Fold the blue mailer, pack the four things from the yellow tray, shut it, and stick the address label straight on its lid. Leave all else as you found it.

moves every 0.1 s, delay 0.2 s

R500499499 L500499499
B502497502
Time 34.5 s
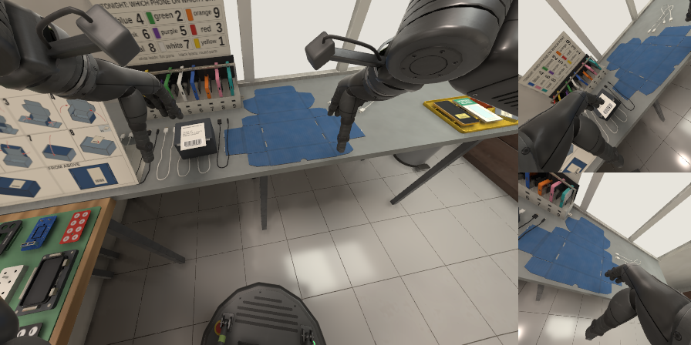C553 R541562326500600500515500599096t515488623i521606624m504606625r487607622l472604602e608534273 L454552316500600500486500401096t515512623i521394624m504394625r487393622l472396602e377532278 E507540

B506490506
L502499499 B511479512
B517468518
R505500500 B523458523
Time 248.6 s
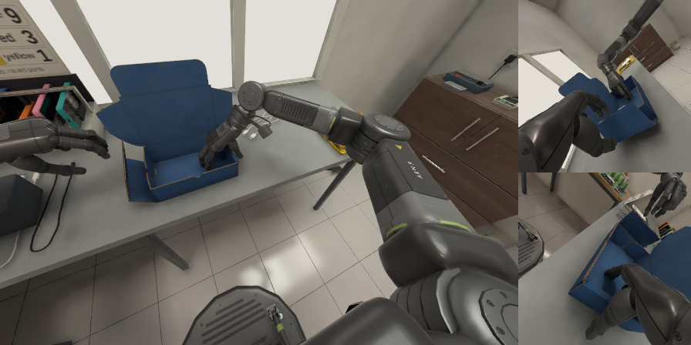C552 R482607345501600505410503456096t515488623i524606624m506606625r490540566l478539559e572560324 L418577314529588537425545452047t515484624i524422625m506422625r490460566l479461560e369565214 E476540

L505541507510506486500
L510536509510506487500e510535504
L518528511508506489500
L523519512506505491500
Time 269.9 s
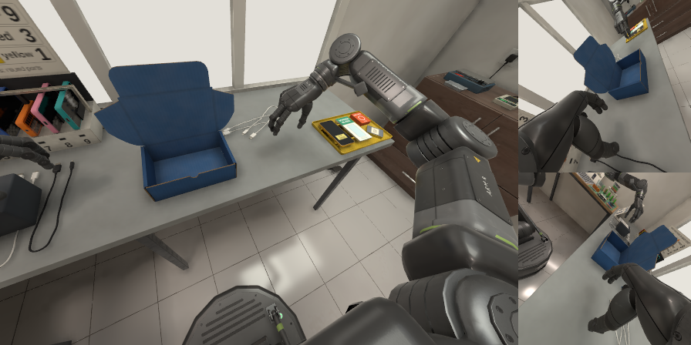C552 R534583361491600503409493459082t515498625i524595626m506595626r490540566l479539559e599552311 L394574299509597522444523420066t515493624i524413625m507413625r490459567l479461560e367552198 E476540

R558501513498501496500 L464492475500487496500
R557500512499501496500e504494498 L476494483500492498500
R557500513499501496500e501493499 L489497492
R555500512e498493502 L496498497499498500500
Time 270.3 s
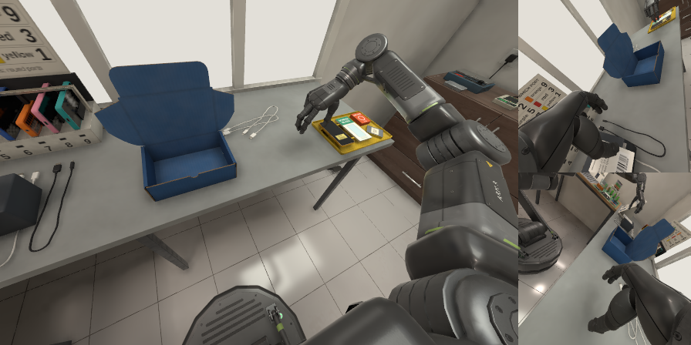C552 R556583366495600501408496460082t515498625i524595626m506595626r490540566l479539559e603552309 L378571289510597524462526411066t515493624i524413625m507413625r490459567l479461560e369550184 E476540

R545500510499500497500
R532499507 L501499499500500500500
R517499503500500498500 L501500499
hold
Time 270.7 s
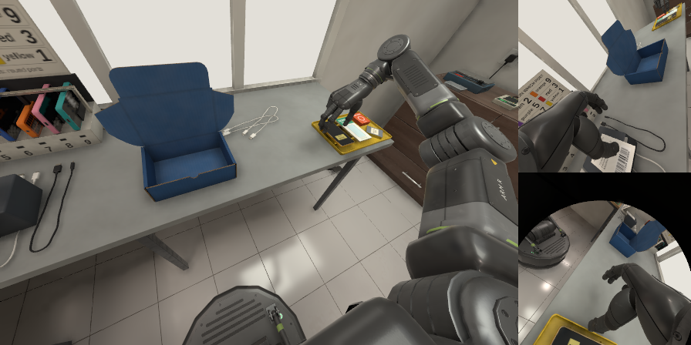C552 R575584370499600500408499461082t515498625i524595626m506595626r490540566l479539559e603550309 L376571288509597524465526410066t515493624i524413625m507413625r490459567l479461560e370550182 E476540

hold
hold
hold
hold
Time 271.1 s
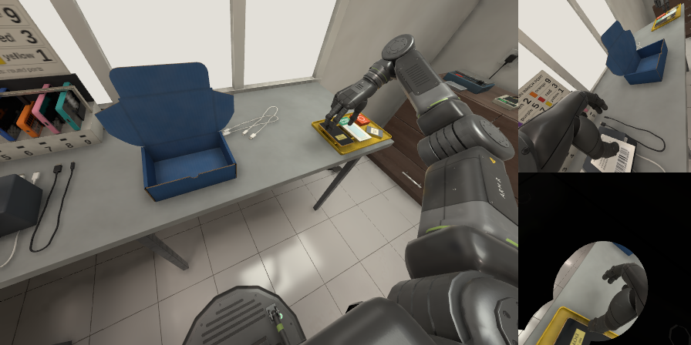C552 R578584371500600500408500461082t515498625i524595626m506595626r490540566l479539559e602549310 L376571288510597524464526410066t515493624i524413625m507413625r490459567l479461560e370550182 E476540

L500498499
hold
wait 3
B502492500
B504479501
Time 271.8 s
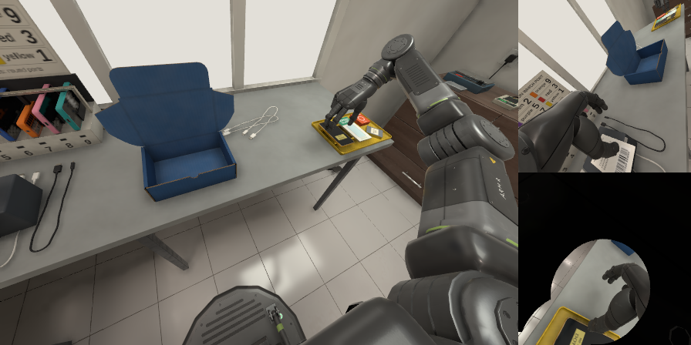C552 R578584371500600500408500461082t515498625i524595626m506595626r490540566l479539559e602549310 L376571288510597524464526410066t515493624i524413625m507413625r490459567l479461560e370550182 E476540

B507464502
B510452502
B512442502
B513438502
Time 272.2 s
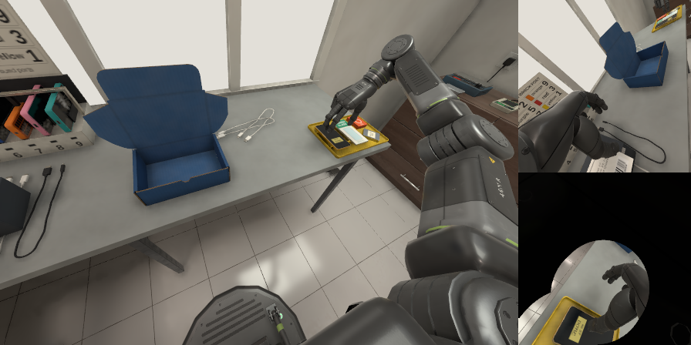C552 R578583371500600500408500461082t515498625i524595626m506595626r490540566l479539559e601549309 L377571289510597524464526410066t515493624i524413625m507413625r490459567l479461560e369550182 E476540

B513440503
B512445502
B509455502
B506468501
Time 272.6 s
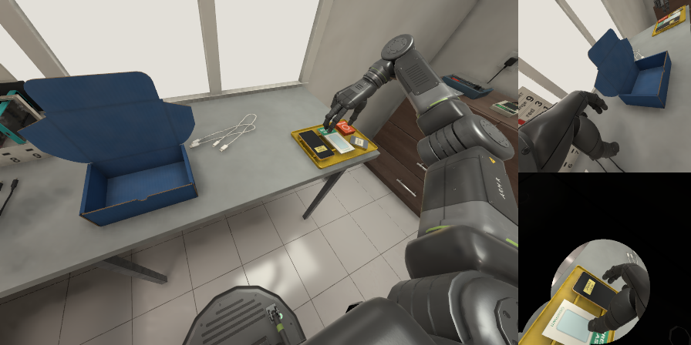C552 R577584370500600500408500461082t515498625i524595626m506595626r490540566l479539559e599549307 L376570288509597524464526410066t515493624i524413625m507413625r490459567l479461560e367550180 E476540

B504483501
hold
hold
hold
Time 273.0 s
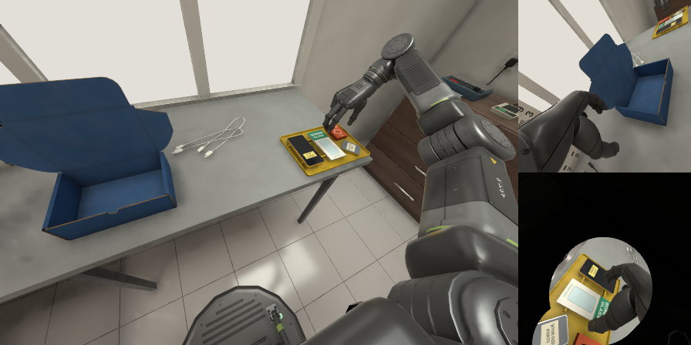C552 R577584370500600500408500461082t515498625i524595626m506595626r490540566l479539559e601549309 L376570288509597524464526410066t515493624i524413625m507413625r490459567l479461560e368550181 E476540

hold
hold
hold
hold
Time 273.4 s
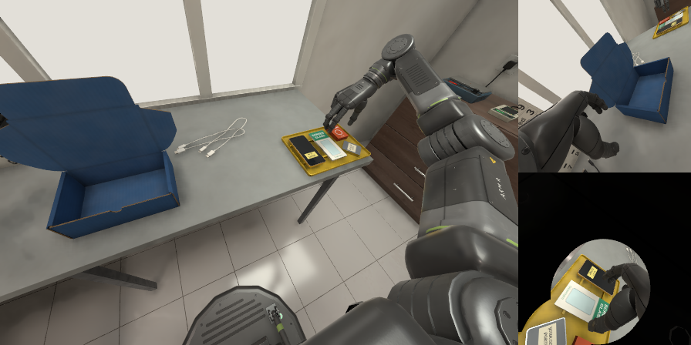C552 R578584371500600500408500461082t515498625i524595626m506595626r490540566l479539559e602549310 L376571288510597524464526410066t515493624i524413625m507413625r490459567l479461560e370550182 E476540

hold
R501520499
R502540499
R503547499
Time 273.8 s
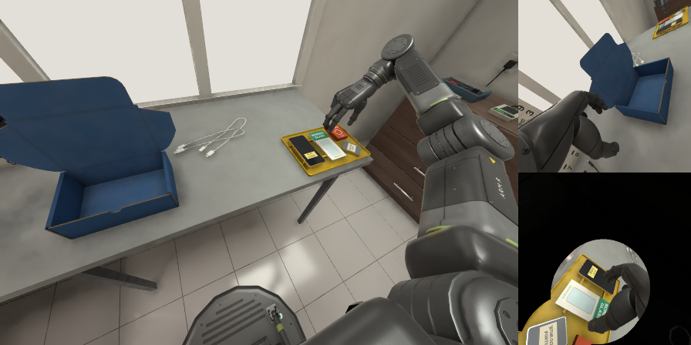C552 R578584371500600500408500461082t515498625i524595626m506595626r490540566l479539559e602549310 L376571288510597524464526410066t515493624i524413625m507413625r490459567l479461560e370550182 E476540

R502534499
R501517499
R500506499
hold
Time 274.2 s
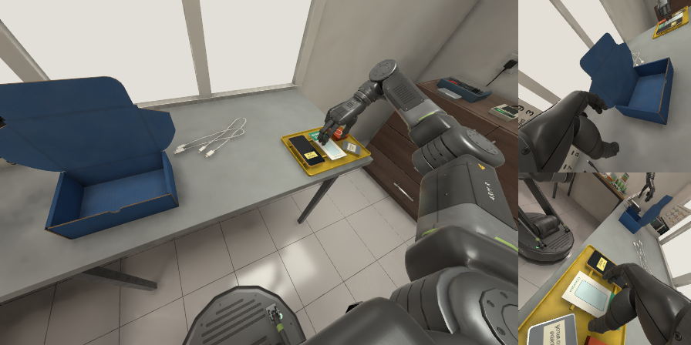C552 R578599370500600500408500461082t515498625i524595626m506595626r490540566l479539559e603555308 L376571288510597524464526410066t515493624i524413625m507413625r490459567l479461560e370550182 E476540

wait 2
R496507501
R492514503
R492517503
R496513501
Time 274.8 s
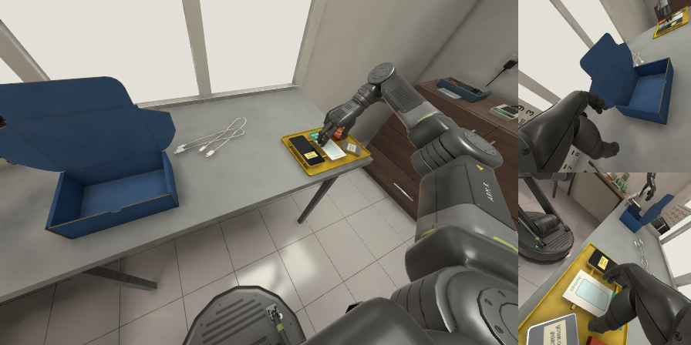C552 R578601371500600500408500461082t515498625i524595626m506595626r490540566l479539559e603556309 L376571288510597524464526410066t515493624i524413625m507413625r490459567l479461560e370550182 E476540

hold
hold
R500499499
hold
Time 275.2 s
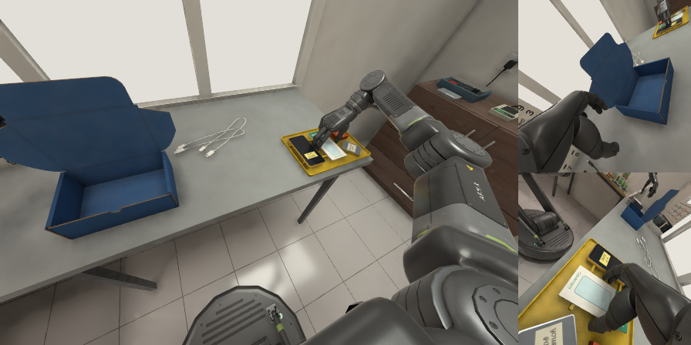C552 R576606372500600500408500461082t515498625i524595626m506595626r490540566l479539559e602558309 L376571288510597524464526410066t515493624i524413625m507413625r490459567l479461560e370550182 E476540

hold
Rt500504500i500496500m500496500
hold
Ri500496500m500496500
Rt500503500i500496500m500496500
Rt500503500i500496500m500495500
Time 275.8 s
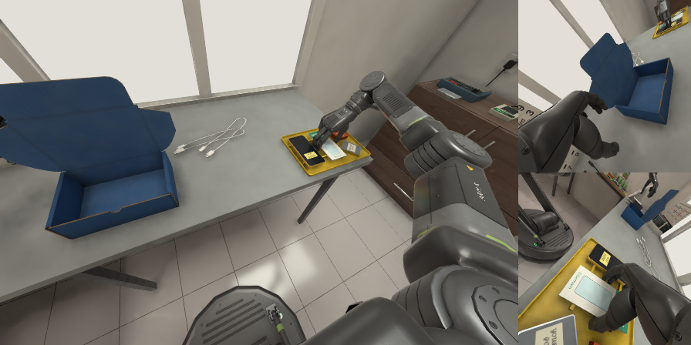C552 R576606372500600500408500461076t515501625i524592626m506592626r490540566l479539559e602558309 L376571288510597524464526410066t515493624i524413625m507413625r490459567l479461560e370550182 E476540

Rt500503500i500496500m500495500
Rt500503500i500496500m500495500
Rt500498500i500496500m500500499
Rt500500499i500501500m500499500
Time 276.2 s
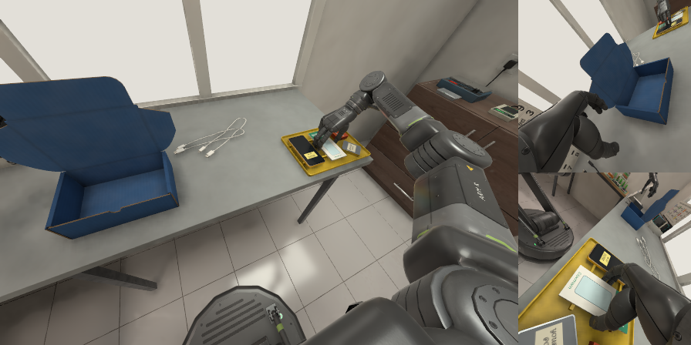C552 R576606372500600500408500461069t515504625i524587626m506587626r490540566l479539559e602558309 L376571288510597524464526410066t515493624i524413625m507413625r490459567l479461560e370550182 E476540

Rt500506500i499500500m500498499r500500499
Rt501512500i499498500m500495499r500500497l501500497
Rt500512501i499495500m500494499
R500494499t500510500i500494500r500500497
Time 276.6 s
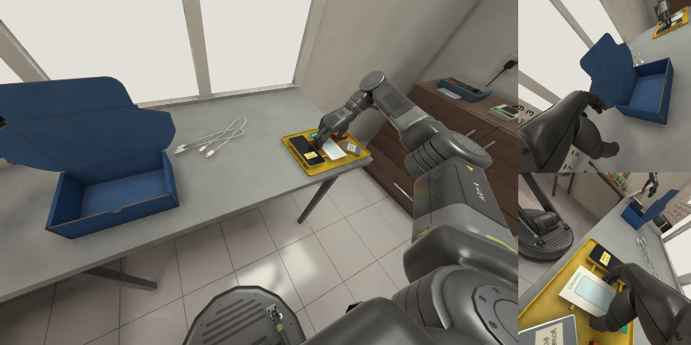C552 R576606372500600500408500461068t515504624i524587626m506586625r490540566l479539559e602558309 L376571288510597524464526410066t515493624i524413625m507413625r490459567l479461560e370550182 E476540

R500486499t500511500i500493500m500492499r500500497l501501498
R500474499l501501498
R500464499r500500497l500500498e499485502
R500466499r500500497l500500498
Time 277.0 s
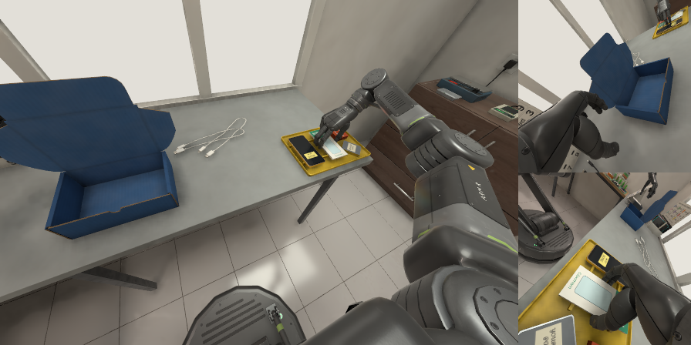C552 R576604372500600500408500461065t515506625i524586626m506586625r490540562l479540556e602557309 L376571288510597524464526410066t515493624i524413625m507413625r490459567l479461560e370550182 E476540

R500479499
Rr500501497l500501498
hold
hold
